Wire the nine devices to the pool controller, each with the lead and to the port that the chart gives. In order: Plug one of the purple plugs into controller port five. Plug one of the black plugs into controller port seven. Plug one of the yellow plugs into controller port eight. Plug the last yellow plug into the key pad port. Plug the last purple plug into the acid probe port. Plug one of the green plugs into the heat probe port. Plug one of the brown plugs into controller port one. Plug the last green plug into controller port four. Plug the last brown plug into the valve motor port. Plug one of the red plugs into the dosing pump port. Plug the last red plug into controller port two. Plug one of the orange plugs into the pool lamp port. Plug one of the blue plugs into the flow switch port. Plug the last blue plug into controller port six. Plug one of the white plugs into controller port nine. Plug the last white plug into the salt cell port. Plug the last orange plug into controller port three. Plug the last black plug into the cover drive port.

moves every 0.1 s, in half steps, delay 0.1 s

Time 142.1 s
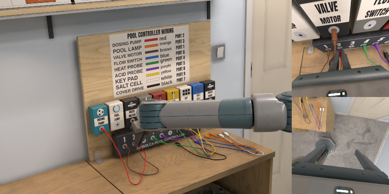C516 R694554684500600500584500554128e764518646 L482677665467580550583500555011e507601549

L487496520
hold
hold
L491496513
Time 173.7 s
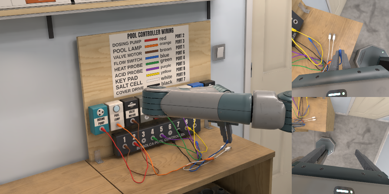C516 R694554684500600500584500554128e764518646 L585667640520591538589500454011e509592559

L488432501500488500500
L478414504500480500500
L462406506498468501500
L452412506498460501500
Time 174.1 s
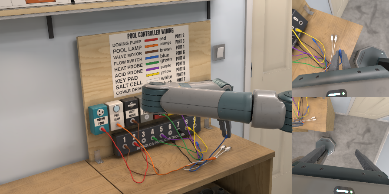C516 R694554684500600500584500554128e764518646 L583657641517590539592500460011e509585557

L435424503498454501500
L419436498500452500500e496460460
L403446492500450500500
L391452487500450500500
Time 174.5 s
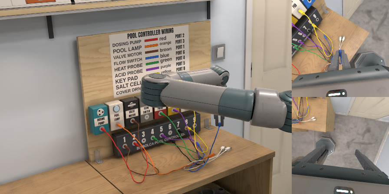C516 R694554684500600500584500554128e764518646 L574646641509591541598500480011e509580553

L386458484500450500500
L383462487501452502500
L382472500501454502500
L384482514499458502500e496496478
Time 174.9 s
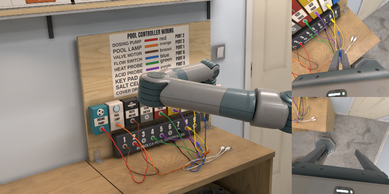C516 R694554684500600500584500554128e763518646 L557639640498591542600499507011e507577543

L393496532498466501500e501498502
L402508546498472501500
L411516554498476501500
L414520558498478501500
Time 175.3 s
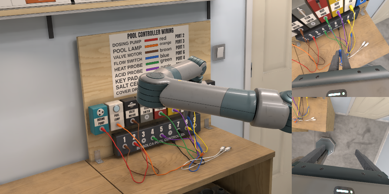C516 R694554684500600500584500554128e763518646 L539638643489591539596499527011e507577541

L416520559498480501500
L416522559500480500500
L417520561501480502500e511508549
L417520561501480502500
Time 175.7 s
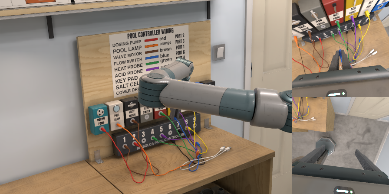C516 R694554684500600500584500554128e764518646 L525641653486592536593500538011e507579547

L416520559499480502500
L418520558498480501500
L422520557500482500500
L428518556500484500500
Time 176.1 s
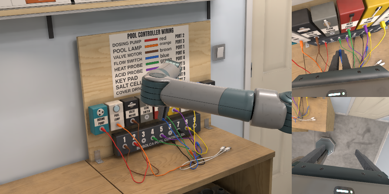C516 R694554684500600500584500554128e763518646 L512645662482592534588500548011e509580556

L444514548
L464508536501494502500e514504540
L481504522
hold
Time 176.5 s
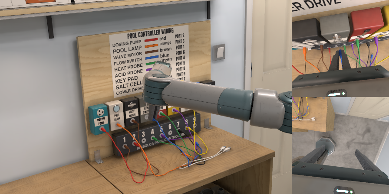C516 R694554684500600500584500554128e763518646 L501648671480593532584500554011e512582565

L499498502
hold
hold
hold
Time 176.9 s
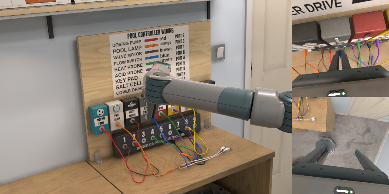C516 R694554684500600500584500554128e764518646 L501648672479592532584500554011e512582565

hold
hold
L502498499
hold
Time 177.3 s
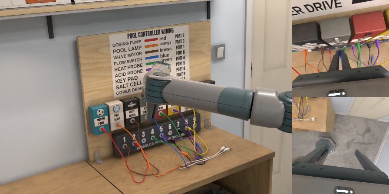C516 R694554684500600500584500554128e764518646 L501648672479592532584500554011e512582565

hold
L501498498
hold
hold
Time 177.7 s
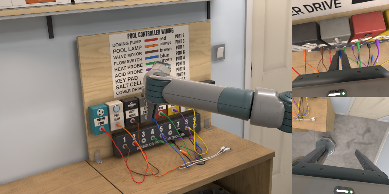C516 R694554684500600500584500554128e763518646 L501648672479592532584500554011e512582565

hold
hold
L497498505502500501500
L493498512504500501500
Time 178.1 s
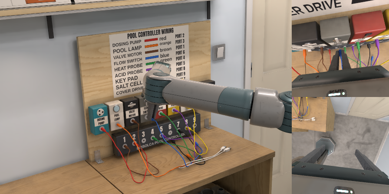C516 R694554684500600500584500554128e763518646 L501648672479592532584500554011e512582565

L489498520
L487498520
L489498515
hold
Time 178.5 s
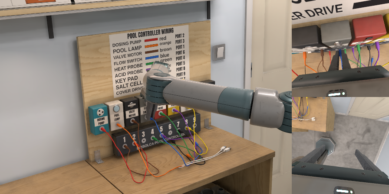C516 R694554684500600500584500554128e763518646 L499648675479592533584500554011e513583567

hold
hold
hold
L494500510
L490500517
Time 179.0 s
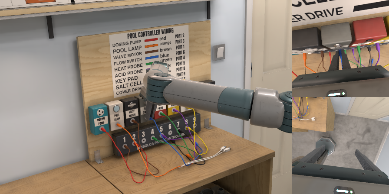C516 R694554684500600500584500554128e763518646 L499648676479592533584500554011e513583568

L486500524
L484500527
hold
hold
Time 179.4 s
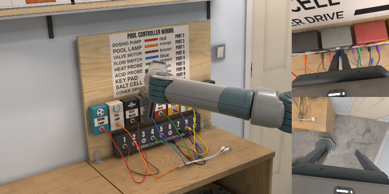C516 R694554684500600500584500554128e763518646 L498648677480593531584500554011e514584571

L492498510
L497498503
L499498502
L499498502
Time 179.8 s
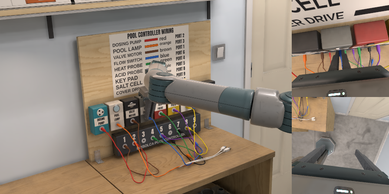C516 R694554684500600500584500554128e763518646 L498648677479593532584500554011e514584571

L499498504505500503500
L499498504
hold
hold
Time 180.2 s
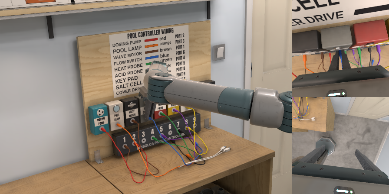C516 R694554684500600500584500554128e763518646 L498648677479592532584500555011e514584570

L501498502502500501510
L502494499
L504480493
L515464486
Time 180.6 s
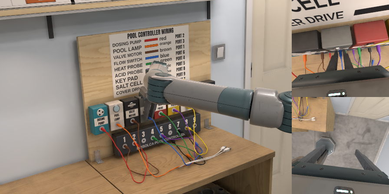C516 R694554684500600500584500554128e763518646 L498648677478592533584500555021e514584570

L537448474502504501500e493470475
L562446467504508501500
L589468469505514503500
L609496474505518503500
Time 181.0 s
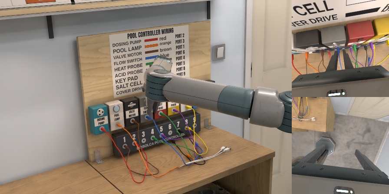C516 R694554684500600500584500554128e764518646 L505640673478591536586500552021e512579564

L623520480505522503500
L630530483504524501500e497508495
L632532482506524500500
L632532482506524500500
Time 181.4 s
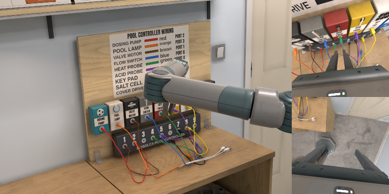C516 R694554684500600500584500554128e763518646 L525644671481589541591500541021e512580562

L631532480506524500500
L632534482506524500500
L630534483506524500500e509516529
L623534487506522500500e510518532
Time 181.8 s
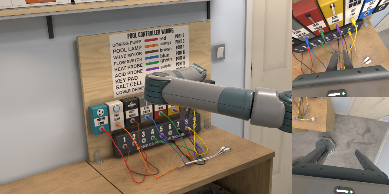C516 R694554684500600500584500554128e764518646 L543649669485588545595500531021e512582564

L597536491504518501500e510516530
L566534499
L535524501502508499500
hold
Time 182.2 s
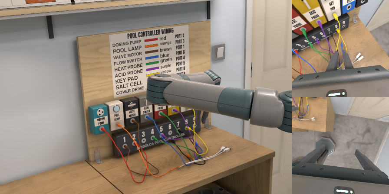C516 R694554684500600500584500554128e764518646 L558655668489587549598500522021e513584568

L506504498
hold
hold
hold
L499516502500500500479
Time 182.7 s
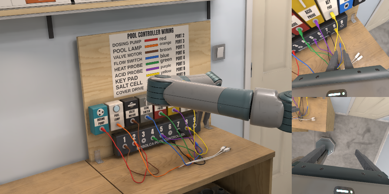C516 R694554684500600500584500554128e764518646 L559656668490587549598500520021e514585569

L498534507
L494558518
L493572529
L491580537
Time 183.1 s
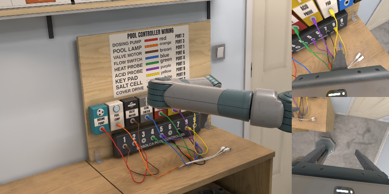C516 R694554684500600500584500554128e764518646 L558663671490587549598500520000e514590572

L491582544e518552537
L491582546e521546540
L491580546
L489570546
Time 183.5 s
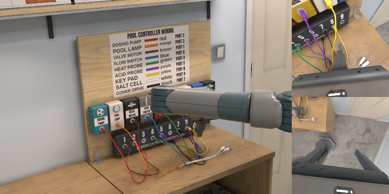C516 R694554684500600500584500554128e764518646 L557675677490587549598500520000e516596576

L490554548502500499520
L491532544
L493516535
L495502522
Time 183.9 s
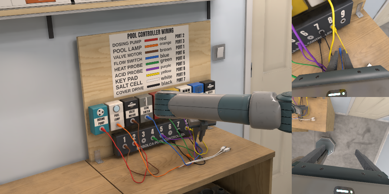C516 R694554684500600500584500554128e763518646 L555684686490587549598499520020e520602582

hold
hold
hold
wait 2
L500510494
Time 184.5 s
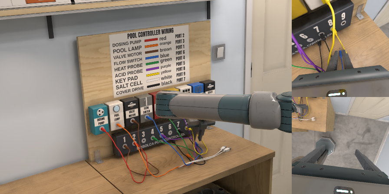C516 R694554684500600500584500554128e763518646 L555684687490587549598500520020e520603583

L501522489501498502500
L500528492
L499526498
L499516502
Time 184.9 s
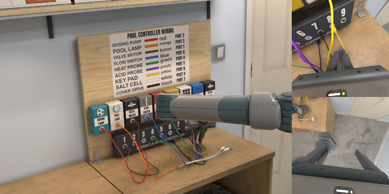C516 R694554684500600500584500554128e763518646 L555688686489586549598500521020e521605583

hold
hold
hold
L499498498500500500490
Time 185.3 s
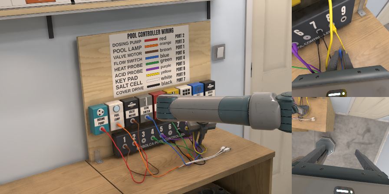C516 R694554684500600500584500554128e763518646 L555689687489586549598500521020e521606583

L499498498500500500490
L499498498500500500491
L499498498500500500494
L499498498500500500494
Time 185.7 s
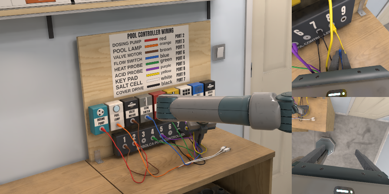C516 R694554684500600500584500554128e763518646 L555689687489586549598500521011e521606583

L499498498500500500495
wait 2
L501484489
L503468481
L506444467e484464479
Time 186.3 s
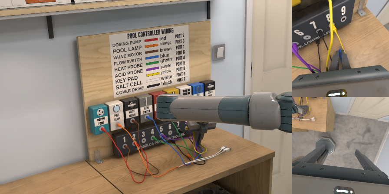C516 R694554684500600500584500554128e763518646 L555687686489586549598500521010e520605583

L508428459e481450474
L511416454
L512414449
L512414449
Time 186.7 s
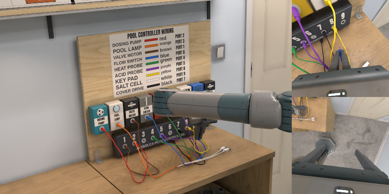C516 R694554684500600500584500554128e764518646 L556677680489586549598500521010e518599579

L507412449
L498410451498496499500
L484406455498490499500e487442466
L453412471498476499500e491444471
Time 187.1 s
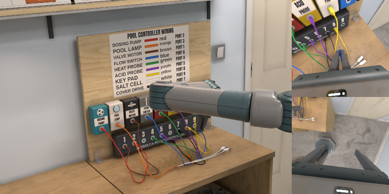C516 R694554684500600500584500554128e764518646 L557664673489586549598500522010e515592573

L422420487496464499500e495452481
L397434502496454499500e499460490
L390450512496452499500
L400494522498460501500
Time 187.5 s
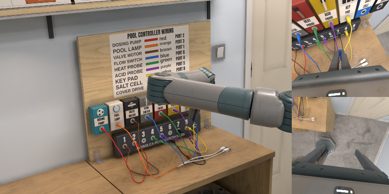C516 R694554684500600500584500554128e764518646 L543651671480588543590500543010e514582569

L421540529498472501500
L444582531
L461600535500492500500e510558532
L475600540e513558536
